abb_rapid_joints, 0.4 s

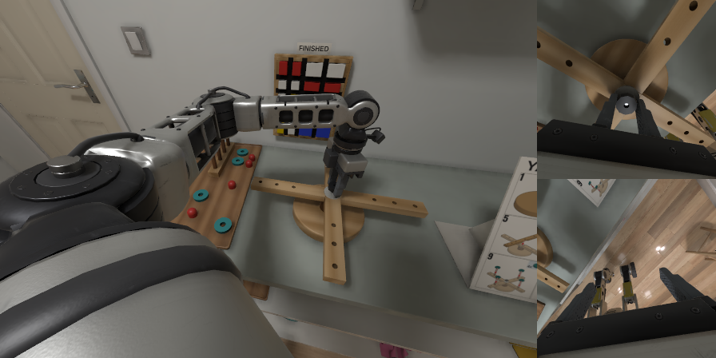R joints 115 50 -92 117 -68 97 -112, 363 -178 269, 0 0 -100, 0 -100 0, 110. L joints 79 47 -79 95 83 -94 -167, 476 229 120, 0 0 -100, -55 -83 0, 33. Torso joints 394. Base. Head 49 41. Camera 95 64 475, 49 57 -66, 76 -65 0
T_ROB_R: MoveAbsJ [114.5,49.6,-92.4,116.8,-68.4,97.3,-111.8], vmax, fine, tool0;
T_ROB_R: g_MoveTo 110.0;
T_ROB_L: MoveAbsJ [79.3,46.8,-78.7,94.6,83.0,-93.9,-166.7], vmax, fine, tool0;
T_ROB_L: g_MoveTo 32.7;
Set_torso [394.0];
Set_base [0.0,0.0,0.0];
Set_head [49.2,41.3];

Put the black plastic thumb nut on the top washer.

T_ROB_L: g_MoveTo 43.7;
